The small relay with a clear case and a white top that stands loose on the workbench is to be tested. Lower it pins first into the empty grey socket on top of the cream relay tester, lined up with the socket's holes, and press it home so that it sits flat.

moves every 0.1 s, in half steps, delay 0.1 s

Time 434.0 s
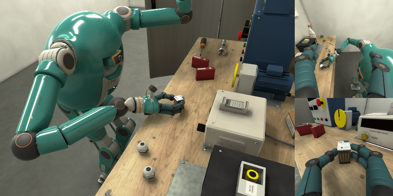C538 R522633414593521530531500405028t500478645i512523647m488523646e403623359 L496540480453529417413503550126t500575645i512426647m488426647e543593546

Rt500490500i500509500m500509500
Rt500491500
hold
Rt500497500
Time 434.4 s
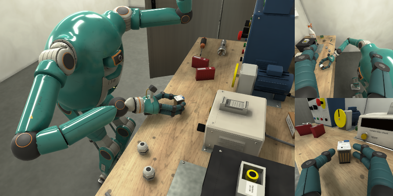C538 R522633414593521530531500405046t500468645i512531647m488531647e403623359 L496540480453529417413503550126t500575645i512426647m488426647e543592546

hold
R500496500e498506502
R500490500t500495500i500505500m500505500e498506502
R500480500500500502500t500494500e504494497
R500468500499500506500i500505500e510476490
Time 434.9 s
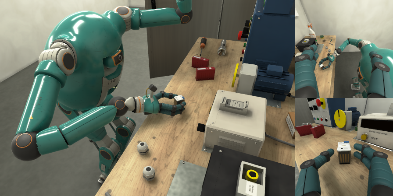C538 R522632414593521530531500405050t500466645i512533647m488533647e402624359 L496540480453529417413503550126t500575645i512426647m488426647e543592546

R502456500494500513500e523450482
R502452500493500521500e533430478
R500460500491500528500e537414478
R498470500489500532500
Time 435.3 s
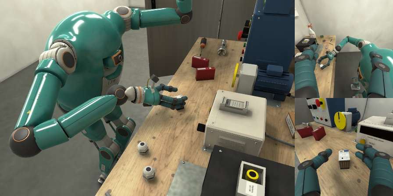C538 R522624414590531529531500405059t500461645i512538647m488537647e407614355 L496540480453529417413503550126t500575645i512426647m488426647e543592546

R500482498490500534500
R500492498490500534500
R500498500488500535500
R500498500488500535500
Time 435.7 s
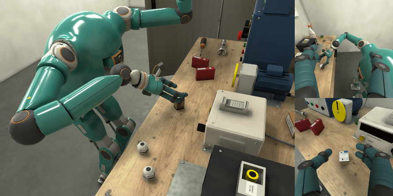C538 R521620414580555526531500405059t500461645i512538647m488537647e416599353 L496540480453529417413503550126t500575645i512426647m488426647e543592546

R500498500490500536500
R500498500490500536500
R500498502488500535500
R500498502488500535500
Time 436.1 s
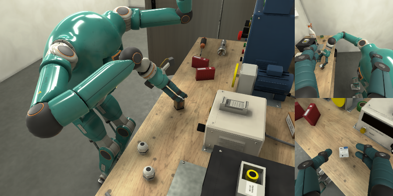C538 R521620414562576520531500405059t500461645i512538647m488537647e429594355 L496540480453529417413503550126t500575645i512426647m488426647e543592546

R502498500489500532500
R502500500491500530500
R500500500491500528500
R500498500492500524500e538472518
